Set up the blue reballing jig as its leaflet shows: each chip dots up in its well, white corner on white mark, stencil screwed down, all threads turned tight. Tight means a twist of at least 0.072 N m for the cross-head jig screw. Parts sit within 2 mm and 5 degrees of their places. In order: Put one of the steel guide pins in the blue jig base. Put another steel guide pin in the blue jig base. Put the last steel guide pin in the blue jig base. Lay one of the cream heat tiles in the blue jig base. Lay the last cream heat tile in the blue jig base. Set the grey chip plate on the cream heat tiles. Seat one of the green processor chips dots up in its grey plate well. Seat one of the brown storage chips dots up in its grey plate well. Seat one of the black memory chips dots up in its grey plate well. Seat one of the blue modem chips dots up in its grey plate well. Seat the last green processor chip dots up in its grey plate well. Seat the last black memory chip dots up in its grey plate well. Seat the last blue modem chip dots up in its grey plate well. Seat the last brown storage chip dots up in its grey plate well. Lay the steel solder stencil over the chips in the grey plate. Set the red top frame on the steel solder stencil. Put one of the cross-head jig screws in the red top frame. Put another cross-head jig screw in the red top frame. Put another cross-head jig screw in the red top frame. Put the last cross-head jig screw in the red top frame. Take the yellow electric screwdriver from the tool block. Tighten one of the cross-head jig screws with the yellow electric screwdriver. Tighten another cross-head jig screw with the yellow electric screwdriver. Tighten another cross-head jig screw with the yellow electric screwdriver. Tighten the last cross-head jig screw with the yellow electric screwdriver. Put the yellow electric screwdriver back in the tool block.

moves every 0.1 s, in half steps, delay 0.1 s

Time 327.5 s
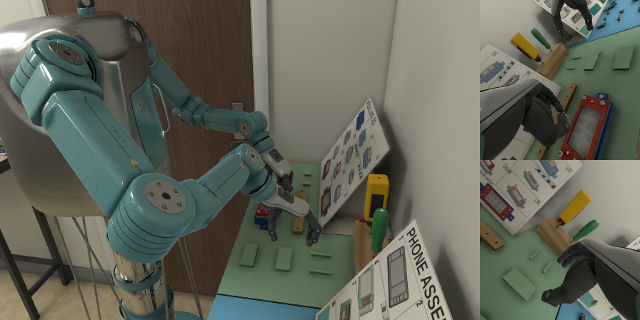C527 R521630411501600500599499486064t516507624i521586625m505586626e465568349 L519640474501600500427501568000t518464606i519446608m507456564e450593541

L466506571
L480516543
L492526517
L499520504
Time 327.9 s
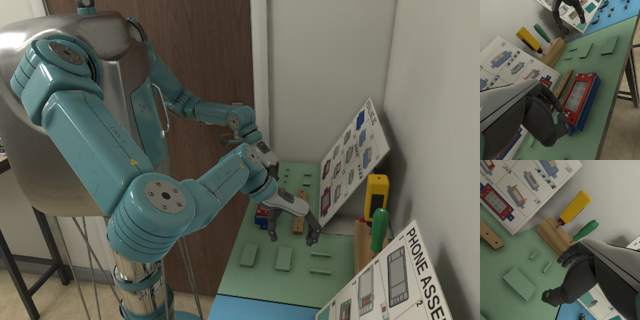C527 R521630411501600500599499486064t516507624i521586625m505586626e465568349 L512641489501600500427501568000t518464606i519446608m507456563e441590554

hold
hold
hold
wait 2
L500504500
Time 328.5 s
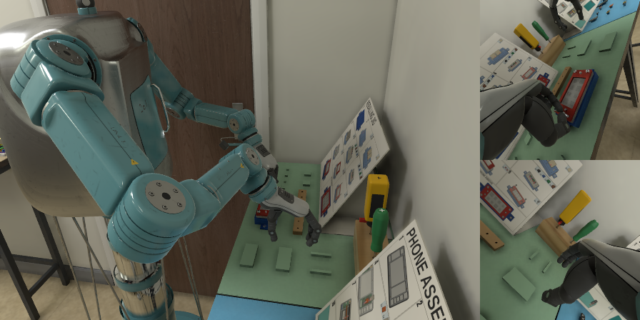C527 R521630411501600500599499486064t516507624i521586625m505586626e465568349 L512644490500600500427500568000t518464606i519446608m507456563e441590554

L500508500
L500510500
L500510500
hold
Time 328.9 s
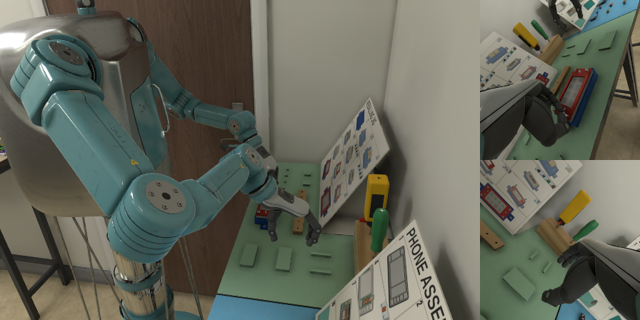C527 R521630411501600500599499486064t516507624i521586625m505586626e465568349 L512645490500600500427500568000t518464606i519446608m507456563e441591554

hold
hold
L501504499
L503506497
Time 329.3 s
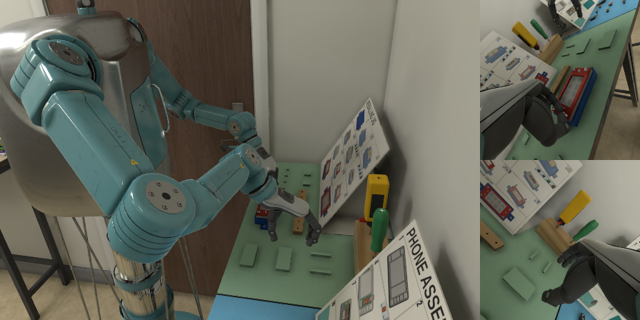C527 R521630411501600500599499486064t516507624i521586625m505586626e465568349 L512646490500600500427500568000t518464606i519446608m507456563e441591553

L503508497
L501508499
hold
hold
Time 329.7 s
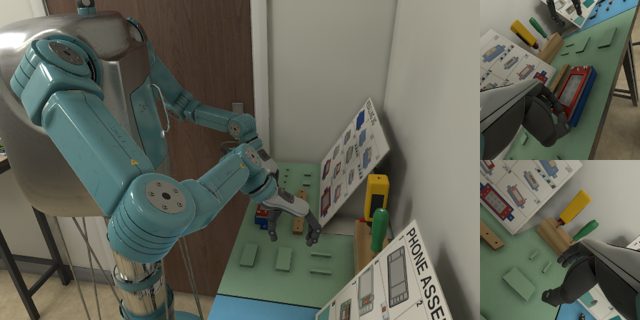C527 R521630411501600500599499486064t516507624i521586625m505586626e465568349 L513648489500600500427500568000t518465606i519446607m507456563e441591553

L501500499
hold
hold
R506494506497490500500t500497500i500503500m500503500 Lt500497499i500503499
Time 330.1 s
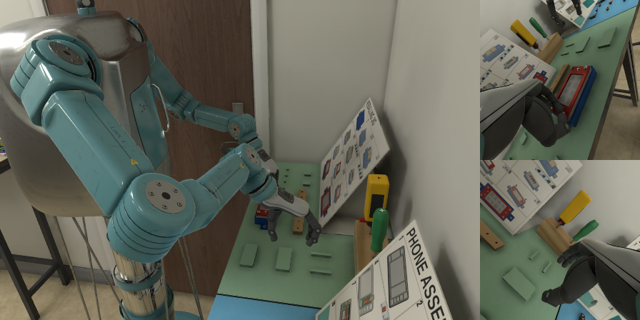C527 R521630411501600500599499486064t516507624i521586625m505586626e465568349 L513648490500600500427500568000t518465606i519446607m507456563e441591553

R514488514493478501500e517484503 Lt500499500i500501500
R526480525490462501500e527474507 Lt500501500i500499500
R533474532486450500500e530470510 Lt500502500i500497500
R537468537486442497500e531468511 Lt500503500i500496500
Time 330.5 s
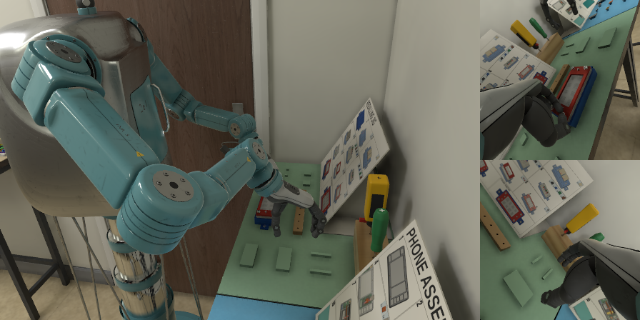C527 R525627414501600494600500506069t516505624i521589625m505589626e468565350 L513647489500600500427501568000t517466607i519446607m507456563e441591552

R537468537484440496500 L500496500t500503500i500496500
R536468538486438494500 L501480501i499495500m500501503
R536468538487438493500 L504462507500498500500t500499500m500501506
R537468537487438490500 L520460525500492500500m500500506
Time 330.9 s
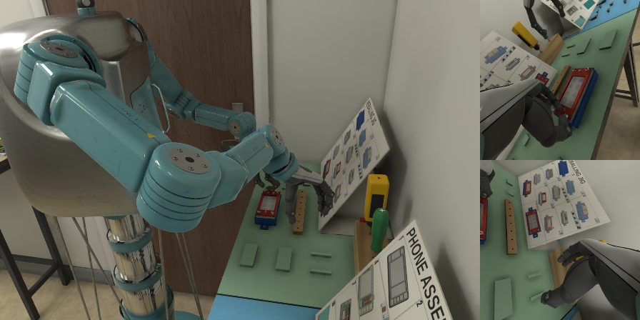C527 R533620422509598485587500549069t516505624i521589625m505589626e475558352 L513645489501600500427501568006t517469607i519440607m507456565e441591553

R538468535487438490500 L537468548500486500500m500500506
R541468529489438489500 L556482569500480500500m500500505
R547472521491440489500e526452514 L561494577500476500500m500500504
R557478503493446490500e523452514 L553498566500480500500
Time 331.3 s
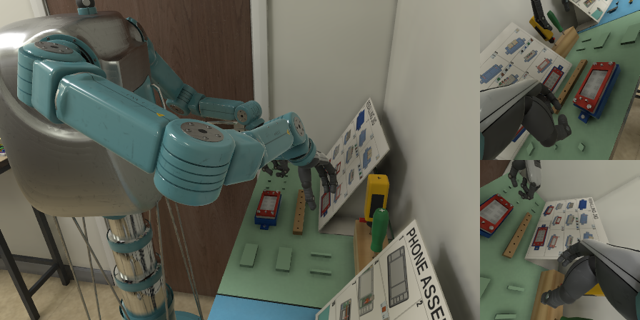C527 R542613429524596483557500582069t516505624i521589625m505589626e481551356 L522639500501600500419501559005t517468607i518439607m507457572e443588556

R568482483497452492500e520466517 L538498546500486500500
R561488476500464494500 L521500524500492500500
R547494476500476497500 L509500508
R525498486
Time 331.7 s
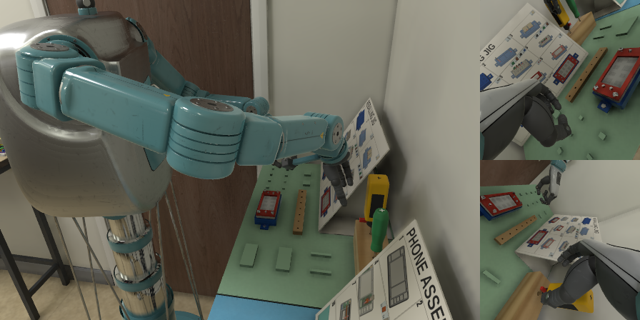C527 R555610426533594490530500596069t516505624i521589625m505589626e485544359 L529639509500600499414500552005t517468607i518439607m507456574e446586557

R508500494500496500500
hold
hold
R500500500
R504500499t500504500i500496500m500496500
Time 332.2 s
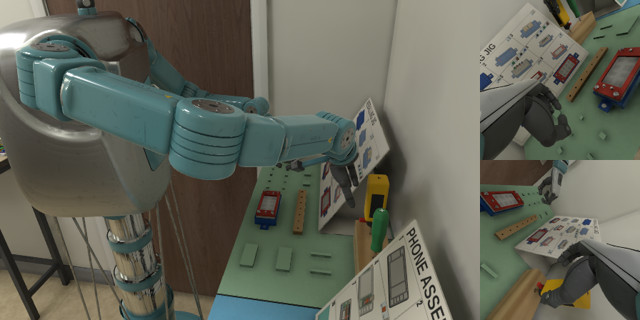C527 R557610424533594491526500596069t516505624i521589625m505589626e485545360 L529639509500600500414501552005t517468607i518439607m507456574e446586557

R516502496t500505500i500495500m500495500
R530504493500498500500i500495500m500495500
R547504490t500504500m500499499
R552504487t499500500i500499500m499499500
